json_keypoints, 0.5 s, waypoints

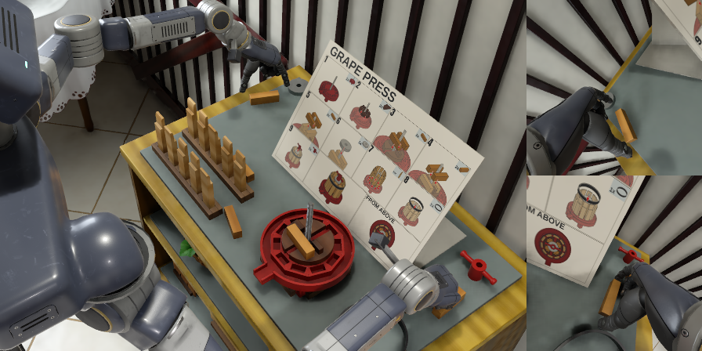R 605 -342 30, 1 17 -99, 100 -6 0, 58, tips 15 -3 124, 16 96 125, 6 44 74, -10 41 66, -21 39 60. L 693 303 64, 0 0 -100, -92 40 0, 67, tips 15 9 124, 15 -102 125, 6 -44 75, -10 -40 66, -21 -39 60. Base. Camera -27 -725 1143, 38 55 -75, 82 -57 0
{"right": {"points": [604.2, -362.7, 148.3, 566.6, -340.1, 30.0, 644.0, -344.4, 30.0], "thumb": [15.1, -2.6, 124.2], "index": [15.5, 96.1, 125.1], "middle": [6.4, 43.8, 74.0], "ring": [-10.3, 40.6, 65.9], "little": [-21.2, 39.3, 59.6]}, "left": {"points": [693.1, 302.6, 183.6, 653.2, 320.3, 63.7, 732.6, 285.6, 63.5], "thumb": [15.3, 8.7, 123.9], "index": [14.8, -102.1, 124.5], "middle": [6.5, -43.8, 74.6], "ring": [-9.8, -40.4, 66.4], "little": [-20.9, -38.9, 59.9]}, "base": [0.0, 0.0, 0.000]}

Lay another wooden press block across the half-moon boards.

{"right": {"points": [604.3, -362.8, 148.4, 579.5, -340.9, 30.2, 631.3, -343.8, 30.2], "thumb": [15.1, 6.6, 124.1], "index": [15.5, 88.3, 125.0], "middle": [6.4, 43.8, 75.0], "ring": [-10.3, 39.6, 65.9], "little": [-21.2, 38.3, 59.6]}, "left": {"points": [693.2, 302.6, 183.6, 653.3, 320.2, 63.7, 732.6, 285.6, 63.5], "thumb": [15.4, 8.6, 123.9], "index": [14.9, -101.3, 124.9], "middle": [6.5, -43.8, 74.7], "ring": [-10.0, -40.4, 66.8], "little": [-20.6, -38.9, 60.0]}, "base": [-0.2, 0.1, 0.000]}
